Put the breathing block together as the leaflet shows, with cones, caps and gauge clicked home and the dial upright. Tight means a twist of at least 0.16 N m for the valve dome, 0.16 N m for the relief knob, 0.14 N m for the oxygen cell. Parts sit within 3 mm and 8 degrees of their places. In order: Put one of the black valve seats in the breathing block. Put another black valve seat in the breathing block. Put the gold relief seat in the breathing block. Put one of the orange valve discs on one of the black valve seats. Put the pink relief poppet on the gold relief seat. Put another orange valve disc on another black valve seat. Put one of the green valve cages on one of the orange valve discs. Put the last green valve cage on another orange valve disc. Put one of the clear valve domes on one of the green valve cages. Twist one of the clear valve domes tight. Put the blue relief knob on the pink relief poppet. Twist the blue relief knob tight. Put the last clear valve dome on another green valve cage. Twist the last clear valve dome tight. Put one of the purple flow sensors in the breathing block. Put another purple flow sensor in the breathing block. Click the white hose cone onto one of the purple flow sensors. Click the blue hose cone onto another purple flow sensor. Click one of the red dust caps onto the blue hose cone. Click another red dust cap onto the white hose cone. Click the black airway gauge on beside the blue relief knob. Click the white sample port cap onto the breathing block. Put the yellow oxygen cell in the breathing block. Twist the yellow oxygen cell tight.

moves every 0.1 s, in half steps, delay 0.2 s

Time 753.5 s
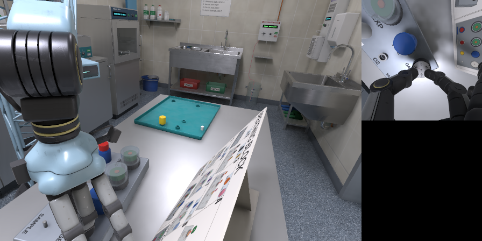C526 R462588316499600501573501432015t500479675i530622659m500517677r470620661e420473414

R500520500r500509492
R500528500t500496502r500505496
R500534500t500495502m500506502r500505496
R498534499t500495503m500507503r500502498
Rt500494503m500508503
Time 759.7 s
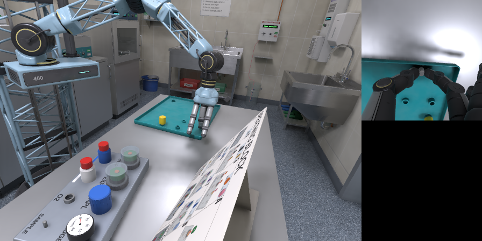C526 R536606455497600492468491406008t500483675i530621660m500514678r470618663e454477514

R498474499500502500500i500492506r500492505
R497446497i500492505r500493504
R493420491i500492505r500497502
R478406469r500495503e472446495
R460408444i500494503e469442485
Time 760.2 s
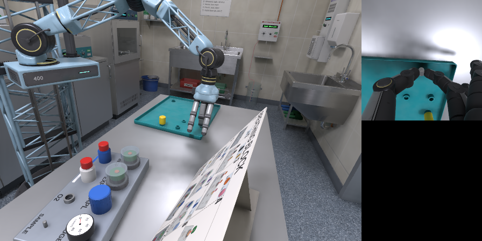C526 R536602454497600492467491406008t500483675i530610668m500514677r470607671e453474514

R441428419r500498501e470444468
R429450401i500496502r500499500e474450454
R422476391i500496502r500499500e481462447
R420492391i500496502r500497501e486470444
R420500391r500496502e490478442
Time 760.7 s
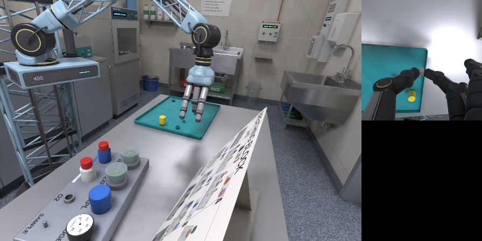C526 R524581439497600492467492406008t500483675i530600674m500514677r470602673e445460508

R423500390e490482440
R421500389i500498501r500496502e489486437
R420500391e488488436
R420500391e488490434
R422498391e487492432
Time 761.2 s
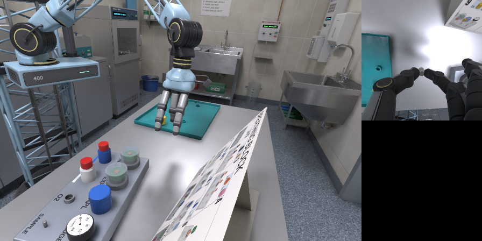C526 R504580410497600493467492406008t500483675i530596676m500514677r470597676e442453493

R422500391e486496429
R422500391e486500429
R420500391e485502427
R420500391e484504424
R421500389e482508423
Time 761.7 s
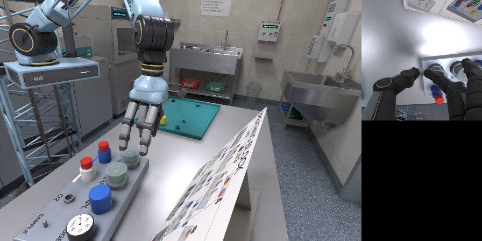C526 R484580382497600493467492406008t500483675i530595676m500514677r470596676e438451474

R423500390e482510423
R422500391e479512422
R422500391e477516421
R420500391e475520420
R422500391e473522419
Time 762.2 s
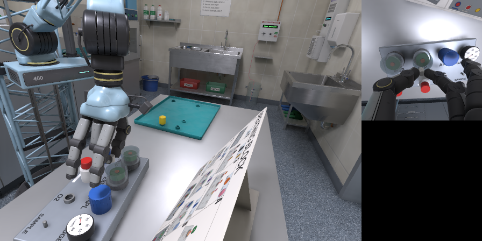C526 R464580353497600493467492406008t500483675i530595676m500514677r470596676e433454454

R426502398e472524421
R434510410e475528429
R453534437e487534443
R470554462
R487554484
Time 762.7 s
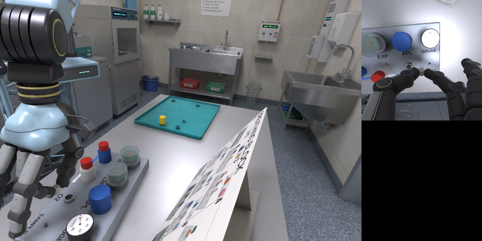C526 R445581326496600493467492406008t500483675i530595676m500514677r470596676e427460433

R495536496
R500516500
R501506503
hold
hold
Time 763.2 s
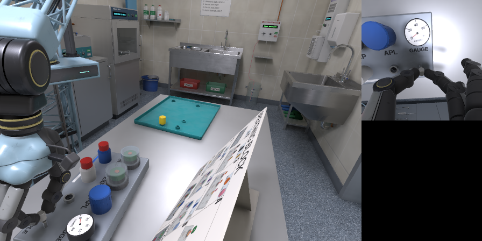C526 R441591321497600493467492406008t500483675i530595676m500514677r470596676e427466426

R500498500
hold
R500502500
R500508500
R500514500
R500514500
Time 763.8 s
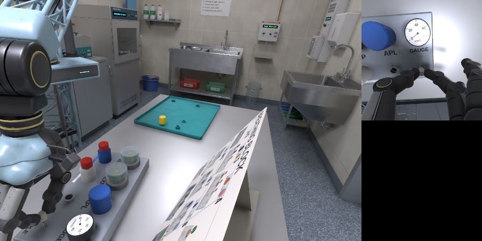C526 R441592321497600493467492406008t500483675i530595676m500514677r470596676e427466427

R500510500
hold
hold
hold
R500504500
R500510500
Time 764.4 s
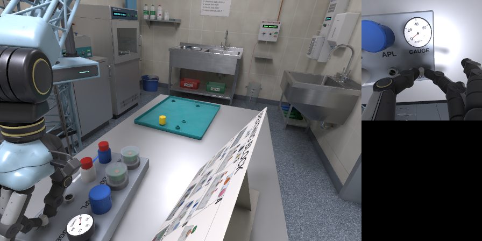C526 R441594321497600493467492406008t500483675i530595676m500514677r470596676e427467426

R500512500
R500510500
hold
hold
R500502500t500506498m500490497
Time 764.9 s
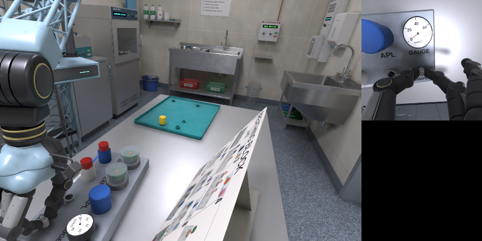C526 R441596321497600493467492406008t500483675i530595676m500514677r470596676e427468425

R500500500t500499500m500499500
R500498500m500501500
R500496500t500499500
R500490500
R500484500503500499500t500499500m500501500
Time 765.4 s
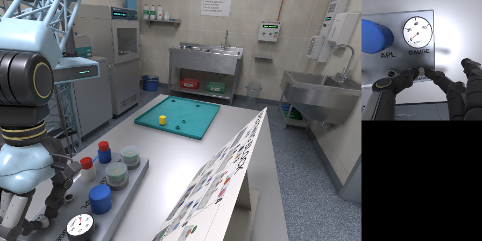C526 R441595321497600493467492406011t500482676i530595676m500516678r470596676e427468425

R498478499508500497500t500496500m500503500
R497476497515500495500m500504499
R499484497513500495500i500505497r500505497
Ri500516491m500502500r500517491
R502500501t500499500i500522486r500522487
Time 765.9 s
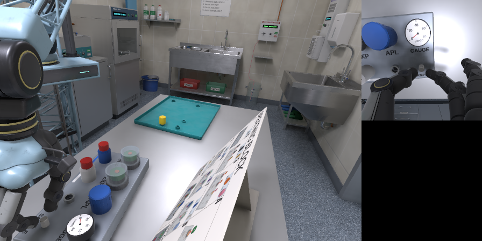C526 R441591321498600498467497406017t500479676i530595676m500519678r470596676e425467423

Ri500518488r500519487
Ri500514490r500512490
Ri500509493r500505496
Rt500503500i500506495m500497500r500507494
Rt500505500m500496500
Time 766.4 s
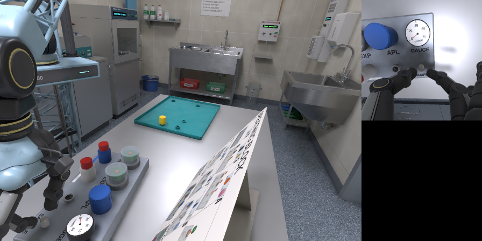C526 R441591321500600501467501406020t500477676i530621660m500521678r470618663e423467422

Rm500496500
Rt500505500m500496500
Rt500504500m500496500
Rt500501500m500499500
Rt500505498i500498502m500493497r500499501
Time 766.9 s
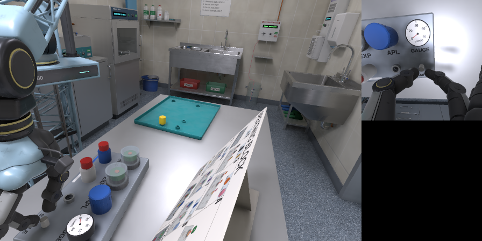C526 R441591321500600501467501406010t500483676i530625657m500516678r470625657e423467422

Rt500501500i500500499m500499500r500500499
Rt500502499i500499500m500496499r500499500
Rt500508497i500497502m500488495r500498502
Rt500515493i500496503m500477489r500496503
Rt500498501i500506495m500503502r500505496
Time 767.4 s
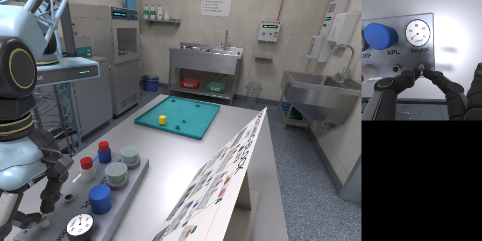C526 R441591321500600501467501406002t500486675i530620661m500511677r470620661e423467422

R500502500t500499501i500506495m500502502r500502498
R500506500499500502500t500496502i500509492m500505503r500505495
R500510500t500502501m500499501
R500510500t500503501m500497501
R498512499t500504500
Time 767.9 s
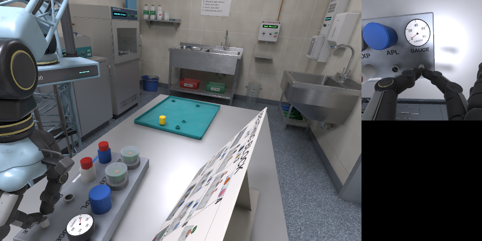C526 R441591321499600501467500406000t500487675i530622660m500510677r470622659e423467422

R498516499t500503499m500496498
R500526500t500511495i500495505m500485493r500497503
R502532501t500517492i500493506m500475487r500495505
R501534503t500519491i500493506m500472486r500492506
Ri500492506r500492506
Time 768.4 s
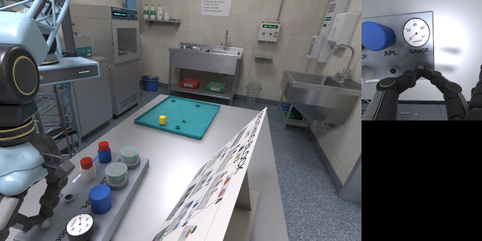C526 R441593320499600500467500406000t500489675i530623659m500508677r470623658e424469421

Ri500492506r500492506
Ri500492506r500492505
Ri500492505r500492505
R499524502t500515493i500496502m500476488r500496502
R500508500t500504497i500505496m500491495r500506496e507506503
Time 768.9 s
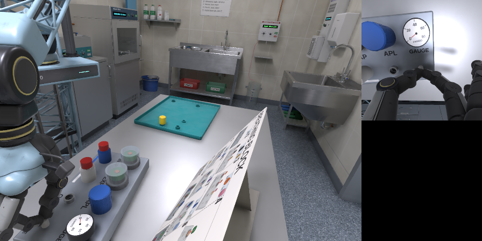C526 R441593320499600500467499406000t500490675i530611668m500508676r470610667e424469421

R500498500t500491501i500515489m500508501r500514490
R500494500t500487502i500515489m500514502r500514490
Rt500488502i500511491r500510492
R500496500t500491501i500505496
Rt500496500
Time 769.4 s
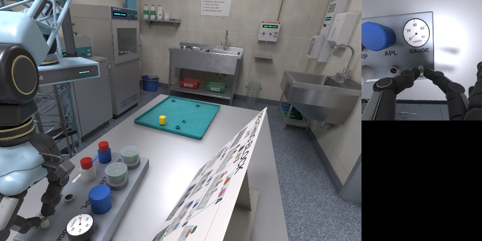C526 R441593320499600500467500406006t500484675i530620661m500513677r470620661e424469421

hold
hold
Rt500496501i500498501m500504501r500499501
Rt500480506i500490508m500520505r500491508
Rt500461507i500479515m500541506r500479516
Rt500444501i500472517m500558500r500471518
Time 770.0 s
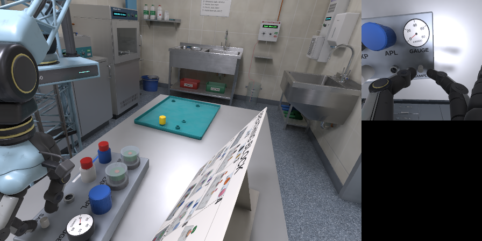C526 R441592320499600500467500406022t500476676i530625657m500521678r470624657e424469421

Rt500450496i500475514m500545496r500475514
Ri500485507m500530493r500485507
Rt500482495
Rt500492497
hold
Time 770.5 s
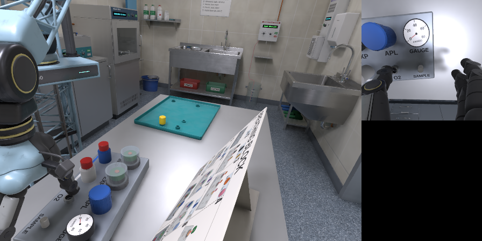C526 R441592320499600500467500406139t500419680i530594677m500581681r470595676e424469421

R500494500500502500500t500501499i500496500m500497500r500496500
R500482500t500505499i500493500m500493500r500492500
R500460504500500500500t500508499i500491500m500490500r500490500
R505434515500496500500t500510499i500490500m500490500r500490500
R512428538500490500500t500509499i500490500m500490500r500490500
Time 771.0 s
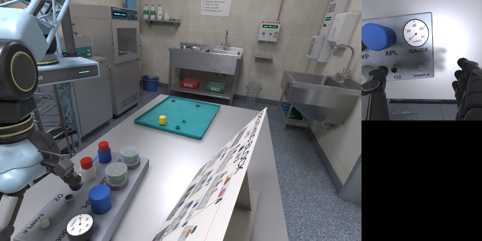C526 R441591320499600500466500406152t500411677i530586678m500586678r470586678e424468422

R524444568500480500500t500508500i500490500m500490500r500490500
R533470596499472502500t500507500i500490500m500489500r500490500
R542488613499468502500t500506500i500489500m500489500r500489500e508444586
R544496622499466502500t500507500i500489500m500489500r500489500e507448587
R543500624500464500500t500507500i500489500m500489500r500489500e500450582
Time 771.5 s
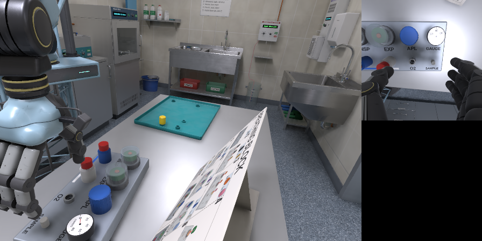C526 R444577330499600500475500403125t500424676i530572678m500571678r470572678e423454434

R543498624500464500500t500508499i500489500m500489500r500489500
R543498624500464500500t500509499i500489500m500489500r500489500
R545500625500464500500t500510500i500488500m500489500r500488500
R543500624500466500500t500510500i500488500m500488500r500488500
R543500624500466500500t500510500i500488500m500488500r500488500
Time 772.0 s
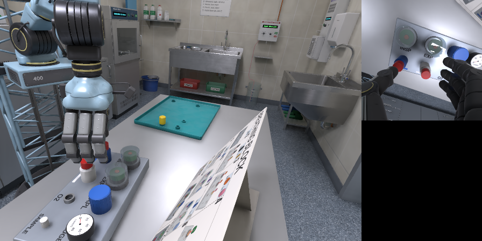C526 R456576365500600498510498401095t500435676i530553678m500553678r470553678e422441456

R543498624500464500500t500510500i500489500m500488500r500489500e489470567
R543500624500464500500t500510500i500489500m500488500r500489500e490474565
R544500622500464500500t500511500i500495500m500494500r500495500
R543500624500464500500t500511500i500494500m500495500r500495500
R544498622500464500500t500512500i500497500r500497500
